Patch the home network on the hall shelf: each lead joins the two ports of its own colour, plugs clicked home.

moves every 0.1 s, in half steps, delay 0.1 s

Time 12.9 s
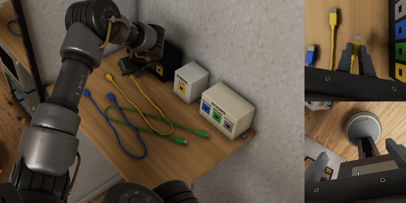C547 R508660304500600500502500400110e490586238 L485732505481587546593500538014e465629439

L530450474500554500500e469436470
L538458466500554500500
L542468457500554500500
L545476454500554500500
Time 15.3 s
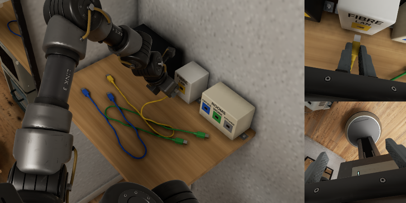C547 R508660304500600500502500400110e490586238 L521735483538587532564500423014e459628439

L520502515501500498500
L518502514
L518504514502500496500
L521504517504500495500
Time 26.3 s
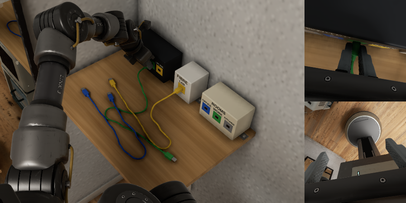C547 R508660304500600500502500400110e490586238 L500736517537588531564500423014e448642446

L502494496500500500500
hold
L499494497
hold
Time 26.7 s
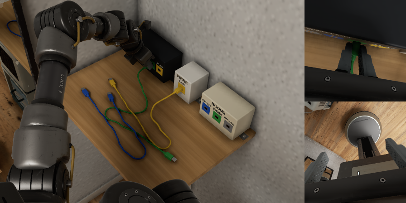C547 R508660304500600500502500400110e490586238 L500736517536588531564501423014e448642446

hold
L499494497501500498500
hold
hold
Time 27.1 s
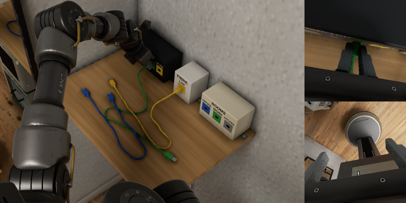C547 R508660304500600500502500400110e490586238 L500736517537588531564500423014e447642446

L501498498
L503498499500500500514
L502500501
hold
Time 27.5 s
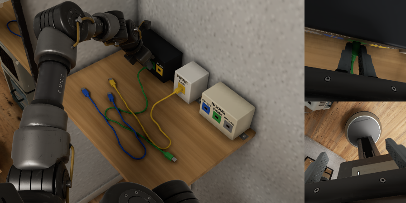C547 R508660304500600500502500400110e490586238 L500736517537588531564500423014e448642446

L500500500
L499496497
L490478492
L482456482500502500500
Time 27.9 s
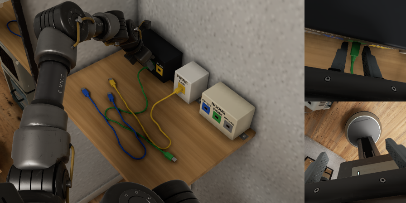C547 R508660304500600500502500400110e490586238 L500736517537588531564500423028e448642446

L478436459500512500500
L480430433500524500500
L495448407500542500500
L509472389500556500500
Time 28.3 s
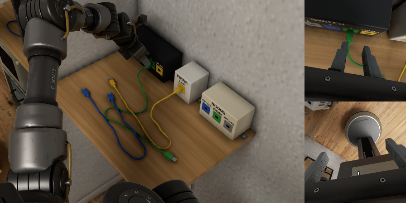C547 R508660304500600500502500400110e490586238 L497724508540588527556500417028e443631442

L520492383498562499500
L523500382498564499500
L523502380499566497500
L522500377499566497500e511472485
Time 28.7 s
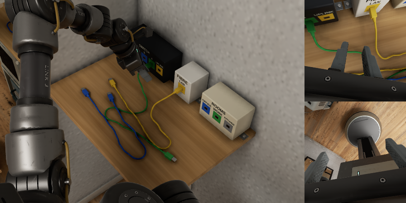C547 R508660304500600500502500400110e490586238 L500722486547588509519500402028e439622436

L522500377498566499500e519474486
L521502379498566499500e524478488
L520510378498566499500
L519514380499564497500
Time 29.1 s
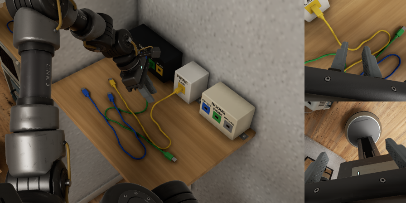C547 R508660304500600500502500400110e490586238 L504722462547587488475500403028e441616433

L515518383498562499500
L514520391498556499500
L513518410498540499500
L511516431498522499500
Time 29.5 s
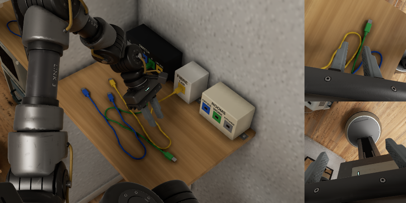C547 R508660304500600500502500400110e490585238 L508726439539587469438500422028e449614432

L507508462500508500500
L502504484
L499500497
hold
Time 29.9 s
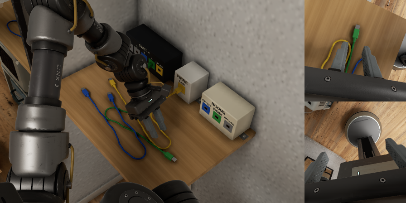C547 R508660304500600500502500400110e490586238 L508728434538587468435500424028e451614432

hold
L507514494500502500500
L513530488
L521550480500504500500
L526560478500506500500
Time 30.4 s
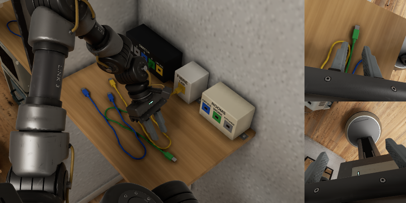C547 R508660304500600500502500400110e490586238 L510731432538587467434500425028e453618435

L527562476e532552526
L524554479e528546522
L518542483e519538517
L514530486e512530513
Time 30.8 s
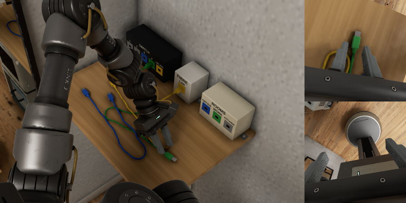C547 R508660304500600500502500400110e490586238 L514742429536587466432500426028e458626438

L507518492e506518507
Le503508503
hold
L500498500501500498472
